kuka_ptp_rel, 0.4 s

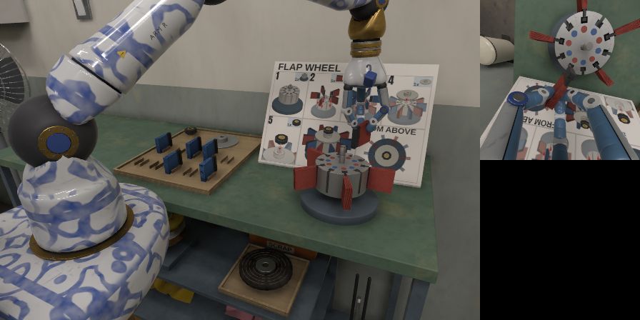R joints 31 47 -11 60 4 73 -114, 523 -369 162, -3 -6 -100, 28 96 -7, 6, tips 0 -18 147, 6 4 146, -7 4 145. Torso joints 501. Base. Camera -208 -443 411, 80 42 -43, 45 -89 -5

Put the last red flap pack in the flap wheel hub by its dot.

PTP_REL {A1 0.27, A2 -0.07, A3 0.55, A4 2.29, A5 0.15, A6 -2.46, A7 -1.12}
GRIP(0.0)
